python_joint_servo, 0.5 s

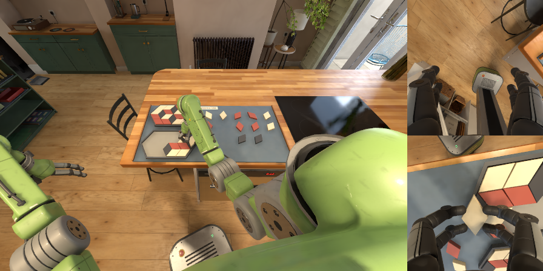R joints -3 11 36 69 112 157 58, 550 -170 60, 0 0 -100, 53 85 0, 26, tips 19 -21 130, 18 20 131, -18 20 131, -18 -22 131. L joints 23 0 81 34 66 -155 150, 508 382 153, 0 0 -100, 29 -96 0, 126, tips 18 74 147, 18 -74 147, -18 -74 147, -18 74 147. Torso joints 809. Base. Head -25 53. Camera 102 -30 717, 55 -25 -80, -42 -91 0
right.servo_j([-0.056, 0.184, 0.634, 1.210, 1.960, 2.740, 1.004])
right.gripper.move(0.026)
right.move_thumb(0.019, -0.021, 0.130)
right.move_index(0.018, 0.020, 0.131)
right.move_middle(-0.018, 0.020, 0.131)
right.move_ring(-0.018, -0.022, 0.131)
left.servo_j([0.408, 0.000, 1.418, 0.600, 1.156, -2.708, 2.617])
left.gripper.move(0.126)
left.move_thumb(0.018, 0.074, 0.147)
left.move_index(0.018, -0.074, 0.147)
left.move_middle(-0.018, -0.074, 0.147)
left.move_ring(-0.018, 0.074, 0.147)
torso.move(0.809)
base.move(0.000, 0.000, 0.000)
head.move(-0.431, 0.918)

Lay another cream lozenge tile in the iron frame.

right.servo_j([-0.114, 0.373, 0.418, 1.222, 1.992, 2.703, 1.456])
right.gripper.move(0.011)
right.move_thumb(0.019, -0.017, 0.128)
right.move_index(0.018, 0.011, 0.127)
right.move_middle(-0.018, 0.011, 0.126)
right.move_ring(-0.018, -0.011, 0.126)
